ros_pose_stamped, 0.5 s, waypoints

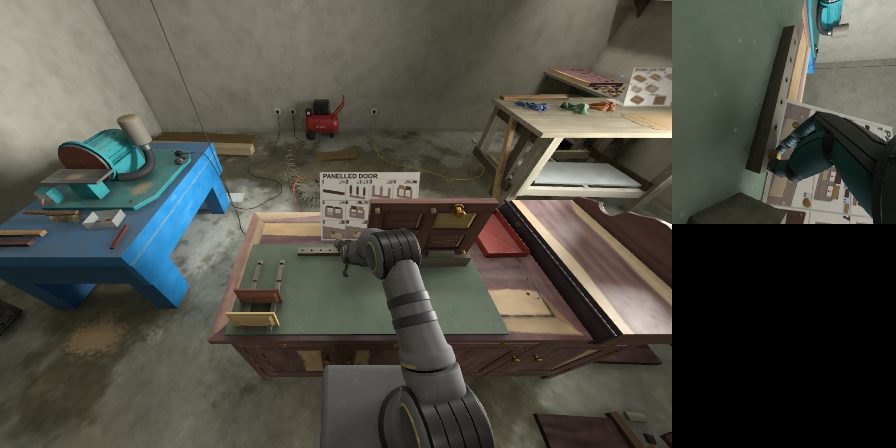R 637 111 48, 47 -43 -77, 67 75 -1, 4, tips 13 27 104, 13 49 106, 5 38 53. Base. Head 0 45. Camera 21 159 806, 71 0 -71, 0 -100 0
pose: {position: {x: 0.6375, y: 0.1113, z: 0.0481}, orientation: {x: 0.334, y: 0.880, z: -0.125, w: 0.315}}
gripper: {position: 0.0043}
thumb: {thumb_x: 0.0132, thumb_y: 0.0266, thumb_z: 0.1044}
index: {index_x: 0.0132, index_y: 0.0491, index_z: 0.1056}
middle: {middle_x: 0.0053, middle_y: 0.0381, middle_z: 0.0535}
base: {forward: 0.0000, left: 0.0000, turn_left: 0.000}
head: {pan: 0.001, tilt: 0.786}

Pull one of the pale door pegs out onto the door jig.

pose: {position: {x: 0.6374, y: 0.1111, z: 0.0482}, orientation: {x: 0.334, y: 0.880, z: -0.124, w: 0.315}}
gripper: {position: 0.0062}
thumb: {thumb_x: 0.0131, thumb_y: 0.0256, thumb_z: 0.1044}
index: {index_x: 0.0132, index_y: 0.0502, index_z: 0.1056}
middle: {middle_x: 0.0053, middle_y: 0.0381, middle_z: 0.0536}
base: {forward: 0.0001, left: 0.0000, turn_left: 0.000}
